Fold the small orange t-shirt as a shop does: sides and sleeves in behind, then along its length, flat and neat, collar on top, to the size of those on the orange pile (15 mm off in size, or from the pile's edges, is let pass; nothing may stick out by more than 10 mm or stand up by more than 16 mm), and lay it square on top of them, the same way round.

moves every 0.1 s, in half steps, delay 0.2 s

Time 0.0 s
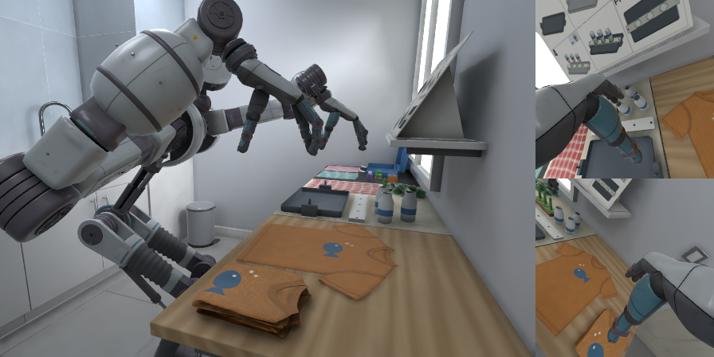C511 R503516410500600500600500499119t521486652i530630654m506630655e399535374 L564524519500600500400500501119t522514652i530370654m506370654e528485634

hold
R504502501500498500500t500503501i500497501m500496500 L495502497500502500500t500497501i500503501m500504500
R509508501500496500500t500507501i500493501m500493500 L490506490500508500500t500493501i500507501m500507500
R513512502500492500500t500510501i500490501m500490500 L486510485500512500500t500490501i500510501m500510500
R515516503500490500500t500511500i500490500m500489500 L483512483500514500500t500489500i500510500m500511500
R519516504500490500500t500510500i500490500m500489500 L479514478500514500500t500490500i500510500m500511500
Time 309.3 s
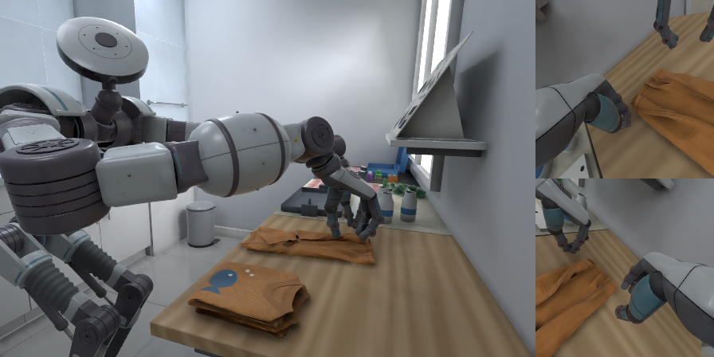C511 R547567425500600507600500509040t521528654i530588655m506589654e425526357 L566580477496600495422500563000t521449654i529434655m506434655e477522587

R496500488 L496508478t500496499
R498500492 L494506474
R499500494 L493502471
L492502470
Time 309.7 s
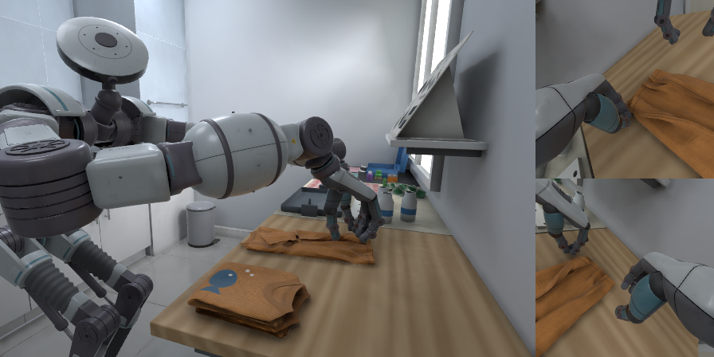C511 R546567422500600507600500509040t521528654i530588655m506589654e423526355 L565582474496600495422500563000t521448653i530434655m506433654e477524585

R500500500 L493500468t501488497i500508498m500502500
L493500468t503476491i499516494m501506497
L493500468t505466484i499523489m501510495e505494479
L493500468i499524489e505492479
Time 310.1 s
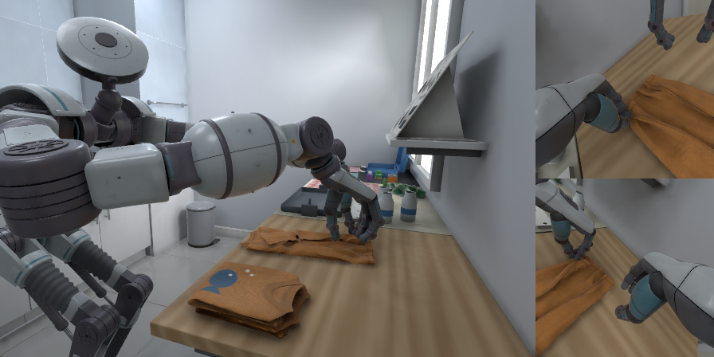C511 R546567421500600507600500509040t521528654i530588655m506589654e422526355 L564582467496600495422500563000t521447653i530434655m506434654e478524581

L493498468t505469485
L493500468
L494500467
L494500467
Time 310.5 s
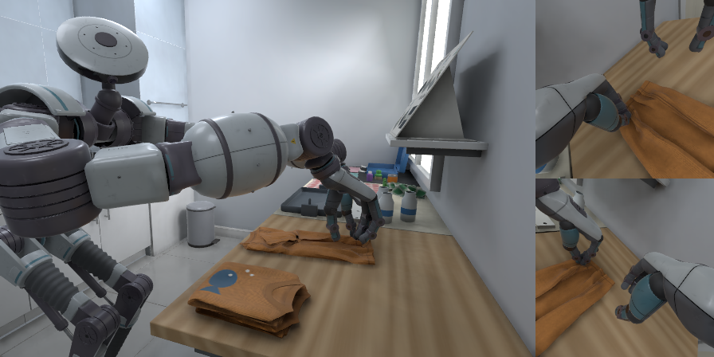C511 R546567421500600507600500509040t521528654i530588655m506589654e422526355 L562582460496600495422500563000t520444652i529434655m506436653e480523576

L494500467
L495500472
L494498484
L496492492
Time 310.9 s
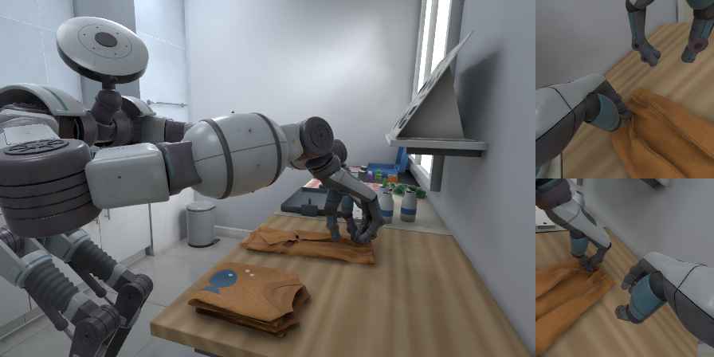C511 R546567421500600507600500509040t521528654i530588655m506589654e422526355 L561582453496600495422500563000t520444652i529434655m506436653e481524570

L497478501e500482507
L497464505
L497456508
L498458511
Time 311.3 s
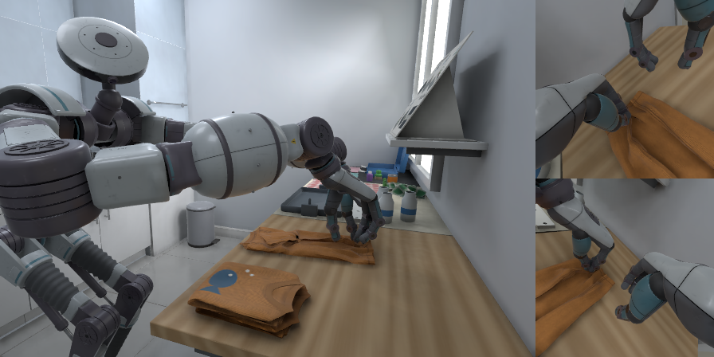C511 R546567421500600507600500509040t521528654i530588655m506589654e422526355 L560580452496600495422500563000t520444652i529434655m506436653e481522569

L500468514
L502480521t505478490i500519492m500505498
L506488531
L507490539t504479490i500518492m500504498
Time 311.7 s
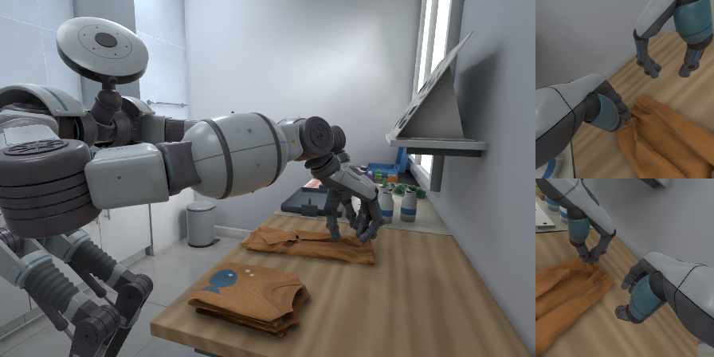C511 R546567421500600507600500509040t521528654i530588655m506589654e422526355 L560572455496600495422500563000t520444652i529434655m506436653e481519572

L510492548t503485493i499513494m500502499e492494536
L512496550t502490495i499510496m500501500e492492536
L507498532t501492496i499507497m500499500
Lt500499499i500503499m500497501
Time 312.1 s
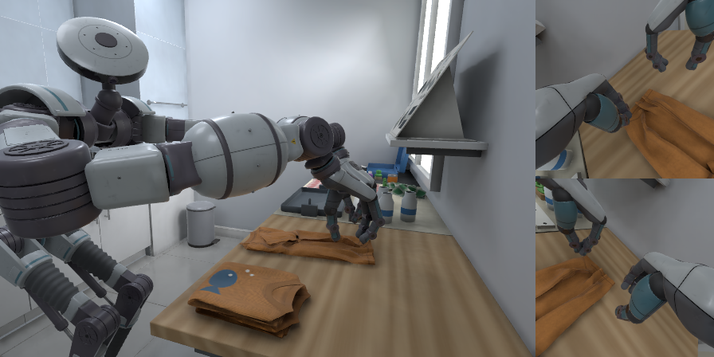C511 R546567421500600507600500509040t521528654i530588655m506589654e422526355 L562570464496600495422500563000t520445652i531434655m506436653e480518578

Lt500502500i500501500
hold
R502500501t500499500 Li500501500m500499501
R507500507 L501500498t500507501i501494501m500493501
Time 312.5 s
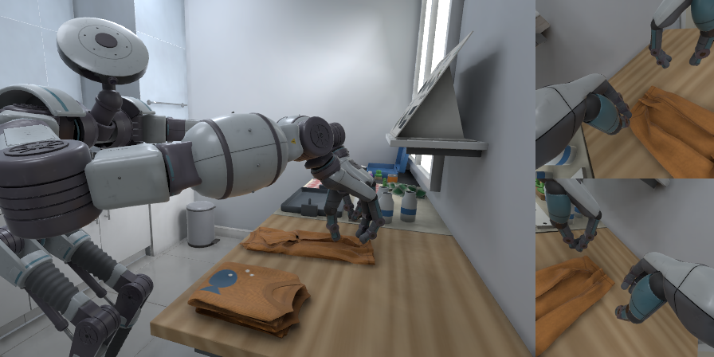C511 R546567421500600507600500509040t521528654i530588655m506589654e422526355 L562570466496600495422500563000t520448652i531434655m506433654e479517581

R513502514 L503500495500498500500t500519501i501487501m500484501
R518504520 L507502493t501525500i500476501m500485499
R523506523500502500500 L507504493500498500500t501520500i499480500m500484500
R526506525e524494521 L507504493498498499500i499488499
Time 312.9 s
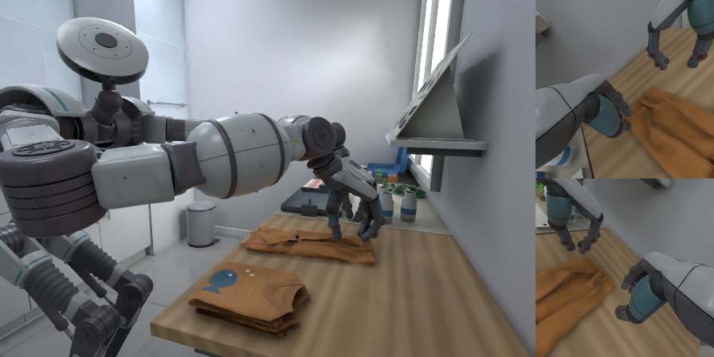C511 R548567423500600507600500509041t521527654i530588655m506589654e424526356 L563570466496600495421500562015t520459653i532426656m506423655e479517580

R528508527501504498500e525498524 L508506491i499497499
R526510525e525504524 L508508491500498500500t500501500
R526516525498502499500 L508510491500496500500
R524518521498504499500 L507514493t500499500
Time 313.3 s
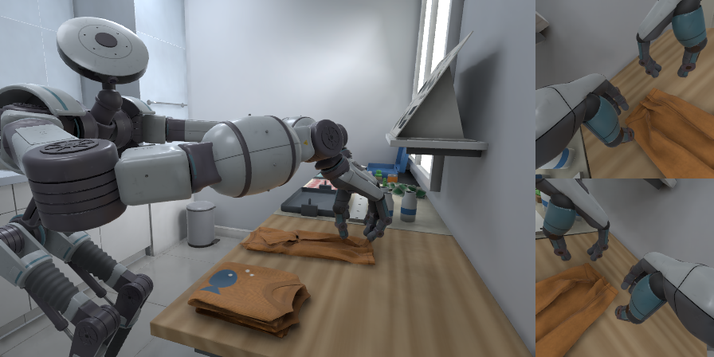C511 R553569429500600507600500507041t521527654i530588655m506589654e429526361 L564571464496600494421501561044t521475653i531410655m506411654e480518578

R522518520 L507514493499496497500i499501499
R518520512 L506516495
R515522510499502497500 L506516495
R512524504 L506518495500498500500
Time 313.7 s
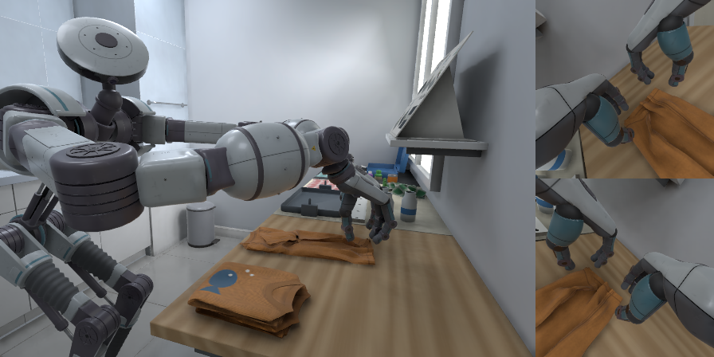C511 R559573433500600507600499505041t521527654i530588655m506589654e434528366 L566574462497600494419501559043t521474653i530411655m506411654e480519576

R509526501 L505522496
R508526503500500500500 L504526498
R505528503 L504526498
R503526502 L502524497
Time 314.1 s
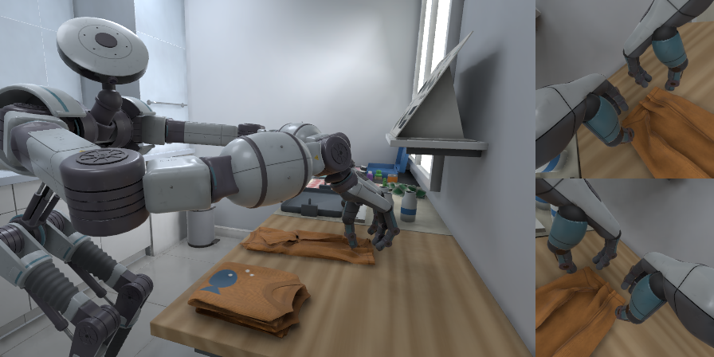C511 R561578434501600507600498504041t521527654i530588655m506589654e435530368 L567578461497600494419501558043t521474653i529411654m506411654e480521574

R503524499 L501522498
R503520499e501502503 L501518498
R502514501 L501514498
R500506500 L500508500
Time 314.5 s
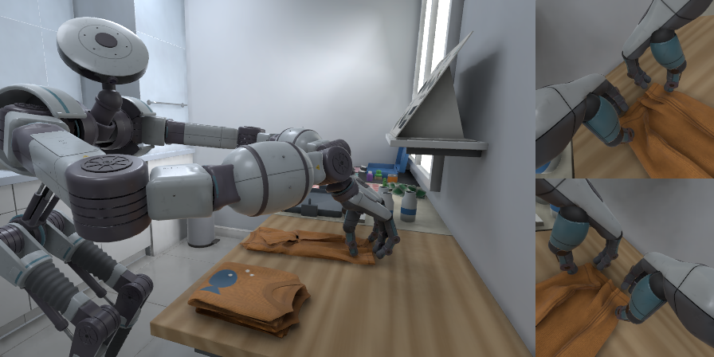C511 R562583434501600507600499504041t521527654i530588655m506589654e436533370 L568583461497600494419501558043t521474653i529411654m506411654e480524573

hold
hold
hold
R500504500501500503500 L500502500
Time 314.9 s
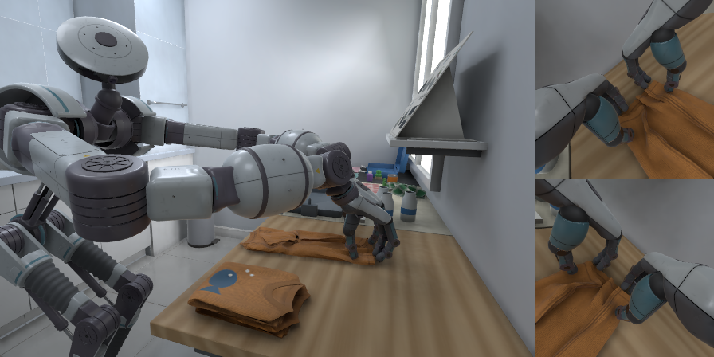C511 R562585434501600507600498504041t521527654i530588655m506589654e436533370 L568585461497600494419501558043t521474653i529411654m506411654e480525573

R500508500 L501508498501500503500
R502510501501500503500 L501512498502500504500
R501510498502500504500 L500510500502500504500
R501506498 Lt501500500
L502502501t501496500i500502500m500502500
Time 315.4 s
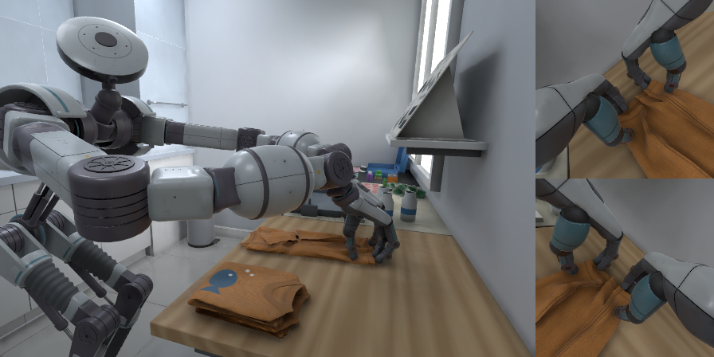C511 R562586434500600507600500504041t521527654i530588655m506589654e436534370 L568586461496600495419500558043t521474653i529411654m506411654e480525571

Lt501493499i500504499m500503499
L500502500t501493499i500504499
Li500503500
Lt500499500i500500501m500501500
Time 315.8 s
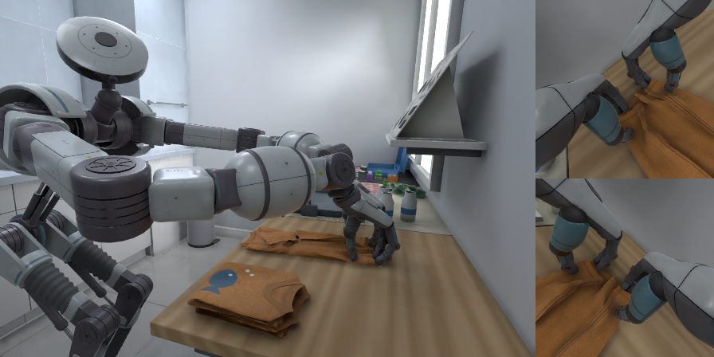C511 R562587434498600508600501504041t521527654i530588655m506589654e436534371 L568586461495600495419499558038t521471653i529413654m506412654e480526571

Rt500500499 Lt500501501
R500502500t500504499i500497500m500498500 Lt500495500i500504500m500503500
R498504499t500505500i500495500m500496500 L502502501t501483496i500512497m500507499
R498506499 L501504503t502471491i500520494m500511497
R498506499t500503500i500495500m500496500 Lt502473491i500518494m500511497
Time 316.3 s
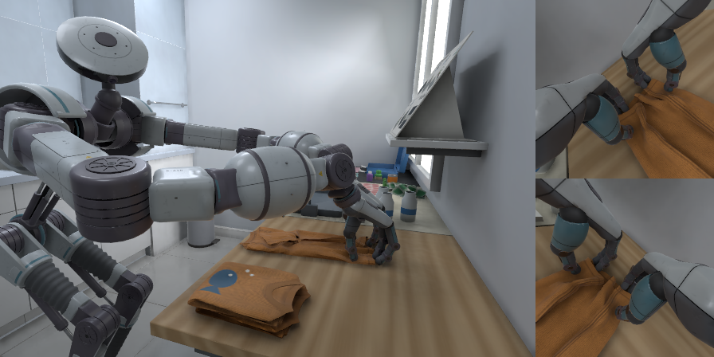C511 R562587434498600508600501504040t521528653i530588655m506588654e436534371 L568586461495600495419499558032t522467652i529415654m506414654e480526571

R497506498t500504500i500495500m500496500 L501502503t502482494i500512497m500509498
Rt500504500i500495500m500496500 Li500512497m501507499
R498506496t500504500i500495500m500496501 Lt501484494i500514496m501507499
Rt499504500i500495500m500496501 L502500501t501481493i500516495m501508498
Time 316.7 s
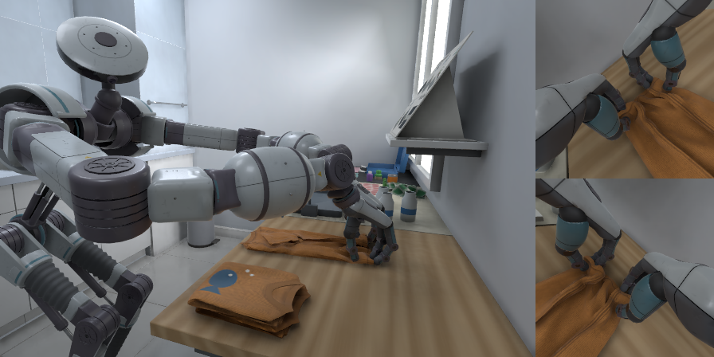C511 R561587434498600508600501504030t522532653i530582655m506583654e436534370 L568587461495600495419499558003t523449648i530427652m506425652e480526571

R498506496t499505500i500495500m500496500 L501502503t501480492i499517494m500508498
Ri500495500m500495500 L501502503t501479492m500508498
R497506498t500505500i500494500m500495500 L501502503t501478491i499519493m500509497
Rt500505500i500494500m500495500
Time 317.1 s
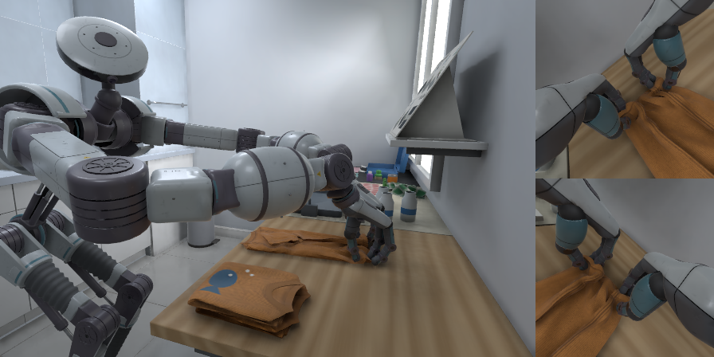C511 R561587434499600508600501505021t522536653i530576655m506579655e436534370 L568587462495600495419499558001t524449650i530428653m506428653e480526572

R498506496t500505500i500494500m500495500 L501502503t502477490i500520492m500509496
Rt499506500i500493500m500495500 L501502503
R499506497t499506499i500493499m500495500 Li499520492
Rt499507499i500491498m500495500 L502502501
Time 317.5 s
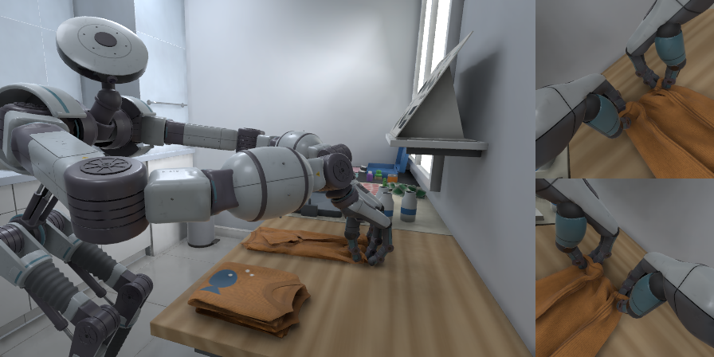C511 R560587433498600508600501504010t522540654i530570655m506573654e435534369 L568587462495600495419499558001t524450650i530428654m506429653e480526572

Rt500507499i500496499m500495500 Lt502476490m501509497
Rt500502500m500495500 Li500521492
Rt500502499i500497499m500494500
Rt500508498i500493498m500498499 Lt502475489m501509496
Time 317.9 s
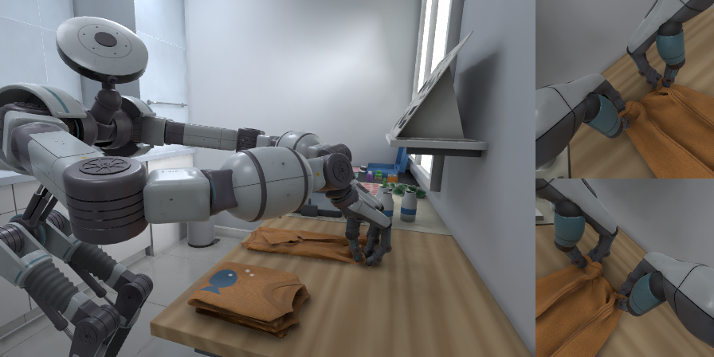C511 R560587433498600508600501504003t522543654i530567656m506567655e435534369 L568587463495600495419499558000t523450650i529428654m506430653e480526573

Rt502521493i499485494m500495496 Lt502474489i500522491m500510496
Rt503533487i498477490m501492494
Rt504537484i498474488m501489494
Rm501490495 Lt502473488i500523491m501510495
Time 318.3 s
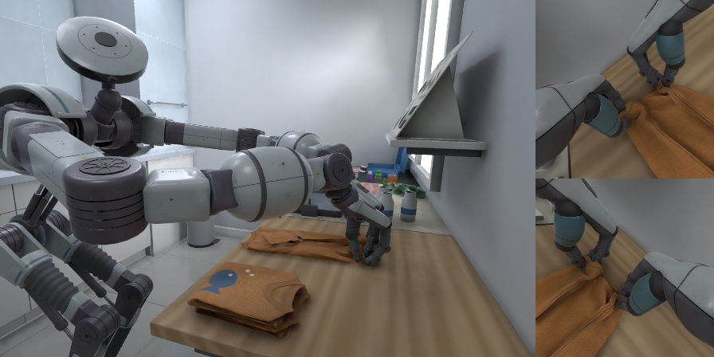C511 R560587433499600508600501504000t522544654i530565655m506564654e435534369 L568587463495600495419499558000t524450651i529428654m506431654e480526573

Ri496476489
hold
hold
Lm501510495
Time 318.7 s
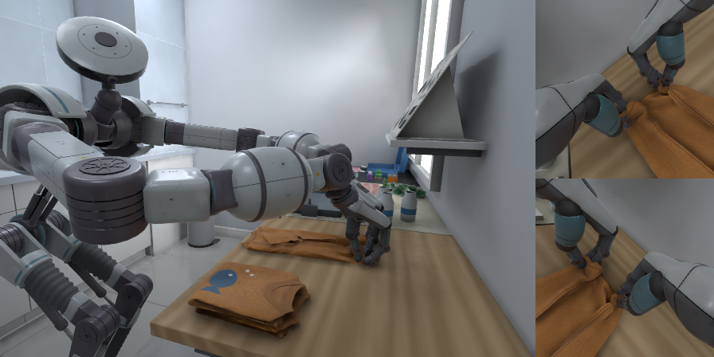C511 R560587433499600508600501504000t522545653i532565655m506563653e435534369 L568586463495600495419499558000t525450651i532429655m506431654e480526573

hold
R497502501 L500500500t501472487
R494496501498500499500 L496494502e500490507
R491490503 L491486503498500499500e500486514
R487480505 L486478503
R482474505499500497500 L482474505499500497500
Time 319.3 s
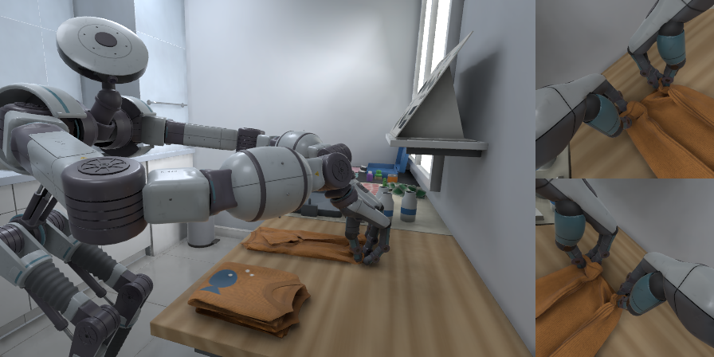C511 R560586433499600508600501504000t522545653i532565655m506562653e435534369 L567586463495600495419499558000t525450652i533429655m506432654e480525573

R479470505499500494500 L480472508499500494500
R475470505498500496500 L475470507
R473468508498500496500e486482481 L474468506498500496500
R473468508498500496500 L473468508499500494500
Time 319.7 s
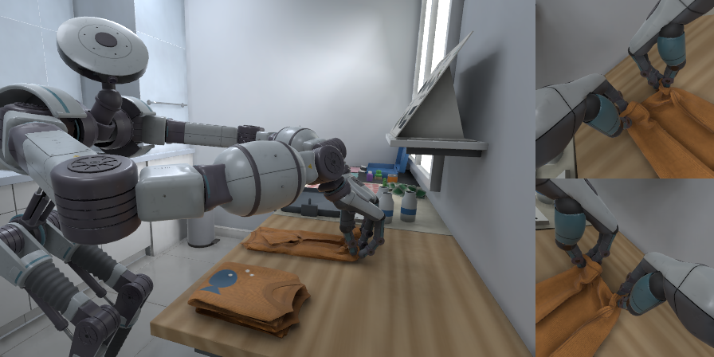C511 R556582434501600507600498504000t522545653i532565655m506562653e432533366 L564581464497600494419501558000t524450652i533430655m506432654e479523578

R471468507499500494500 L470468508499500494500
R470470508499498494500i496475488 L470470508498500496500
R470474508 L471474507498502496500e492482529
R472476510499500497500 L474476506499502497500e493482524
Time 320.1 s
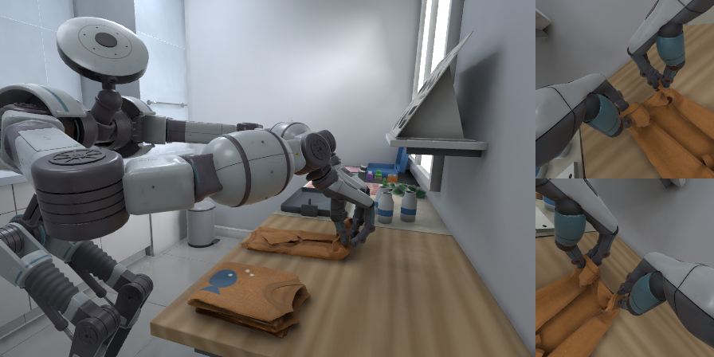C511 R551575436505600505600495504000t522545653i532565655m506563653e429530362 L558574465502600493419505558000t524450652i533430655m506432654e478520585

R474480506499500497500 L475478507499500497500
R478482504498500496500 L478484507499500497500
R482488505 L482488505499500497500
R488492504 L489492502
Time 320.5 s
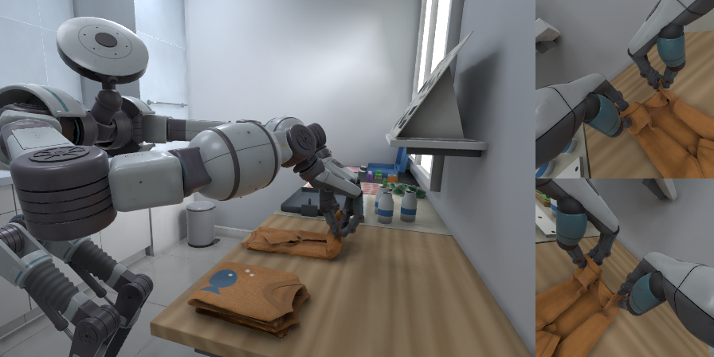C511 R545569437508600505600491504000t522545653i531565655m506563653e426528358 L552569467505600492419509558000t524450652i533430655m506432654e476517590

hold
R500500500 L500500500
hold
hold
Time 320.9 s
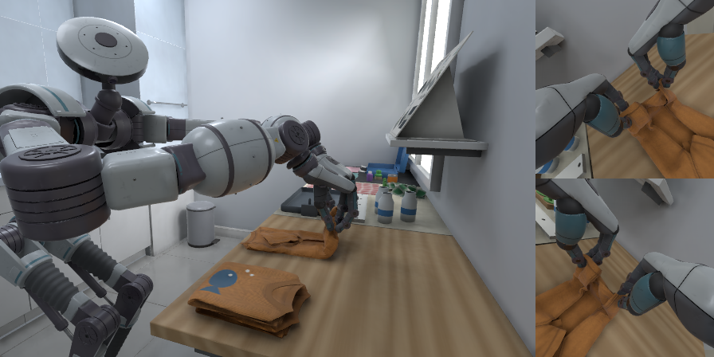C511 R542567438510599504599490504000t522545653i531565655m506563653e424528357 L550567467506599491419510558000t524450652i533430655m506432654e475517592

R494492501499500497500 L494492501498500499500
R488486504 L489486502499500497500
R481478504498500496500 L482478505499500494500
R478474504499500494500 L478476507499500494500
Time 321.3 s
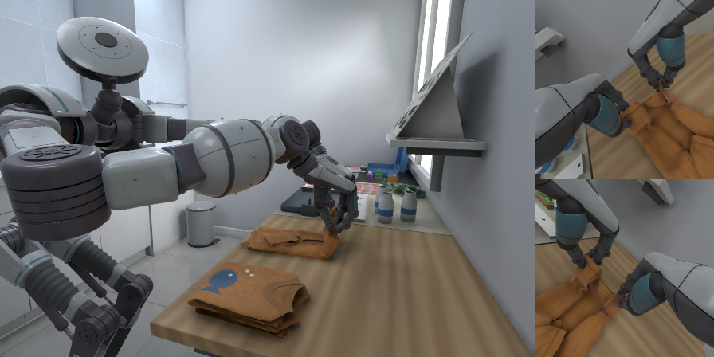C511 R542567438510599504599490504000t522545653i531565655m506563653e424528357 L549567467506599491419510558000t524450652i533430655m506432654e475517593

R474470506497500493500e486486485 L475472507497500493500
R470470508497500493500e486484485 L471470507497500493500
R467468509497498493500e485488487 L468468507498500492500
R464468509498498492500e481490485 L465466508498500492500
